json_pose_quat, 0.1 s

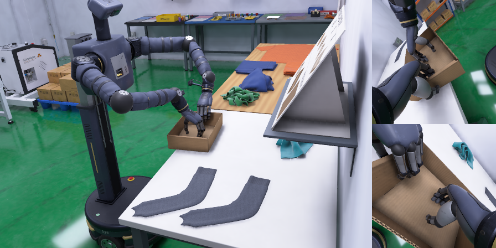R 523 -51 822, -15 -2 -99, 97 20 -15, 42, tips 15 18 124, 21 75 125, 5 76 125, -13 76 122, -27 78 109. L 520 100 835, 2 -6 -100, -7 100 -6, 26, tips 15 -34 124, 21 -75 125, 4 -76 125, -12 -74 122, -27 -73 110. Base. Camera 1114 -1431 1575, -37 82 -42, 92 38 -8
{"right": {"position": [0.523, -0.051, 0.822], "rotation": [0.051, -0.628, -0.775, 0.056], "gripper": 0.042, "thumb": [0.015, 0.018, 0.124], "index": [0.021, 0.075, 0.125], "middle": [0.005, 0.076, 0.125], "ring": [-0.013, 0.076, 0.122], "little": [-0.027, 0.078, 0.109]}, "left": {"position": [0.520, 0.100, 0.835], "rotation": [0.007, -0.036, 0.999, -0.031], "gripper": 0.026, "thumb": [0.015, -0.034, 0.124], "index": [0.021, -0.075, 0.125], "middle": [0.004, -0.076, 0.125], "ring": [-0.012, -0.074, 0.122], "little": [-0.027, -0.073, 0.110]}, "base": [0.000, 0.000, 0.000]}

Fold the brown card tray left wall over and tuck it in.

{"right": {"position": [0.521, -0.053, 0.812], "rotation": [0.056, -0.629, -0.773, 0.069], "gripper": 0.045, "index": [0.021, 0.081, 0.127], "middle": [0.004, 0.076, 0.125]}, "left": {"position": [0.521, 0.101, 0.833], "rotation": [0.005, -0.036, 0.999, -0.026], "gripper": 0.010, "thumb": [0.016, -0.039, 0.122], "index": [0.021, -0.069, 0.125], "middle": [0.004, -0.075, 0.125], "ring": [-0.013, -0.074, 0.122]}}
